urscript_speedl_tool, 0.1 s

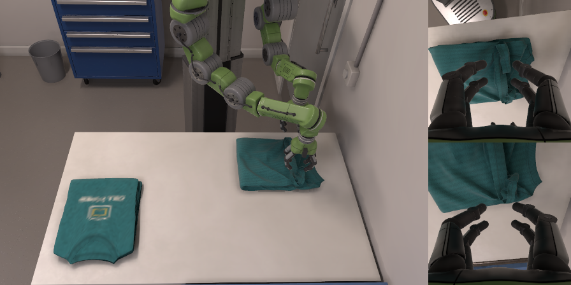R 360 1188 945, 0 100 0, 99 0 -11, 44, tips 18 -30 147, 18 30 147, -18 30 147, -18 -30 147. L 366 1191 1147, 0 100 0, 99 0 -10, 44, tips 19 30 147, 18 -30 147, -18 -30 147, -18 30 147. Base. Camera 1336, 2 75 66, 100 -3 0

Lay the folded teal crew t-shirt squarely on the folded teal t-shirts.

speedl(in_tool([0.002, 0.007, -0.002, 0.00, 0.00, 0.00]), a=5) # right
rq_move(165) # right
set_thumb([0.000, 0.000, 0.000]) # right
set_index([0.000, 0.000, 0.000]) # right
set_middle([0.000, 0.000, 0.000]) # right
set_ring([0.000, 0.000, 0.000]) # right
speedl(in_tool([0.003, 0.002, 0.000, 0.00, 0.00, 0.00]), a=5) # left
rq_move(166) # left
set_thumb([0.000, 0.000, 0.000]) # left
set_index([0.000, 0.000, 0.000]) # left
set_middle([0.000, 0.000, 0.000]) # left
set_ring([0.000, 0.000, 0.000]) # left
set_base([-0.007, 0.064, -0.46])
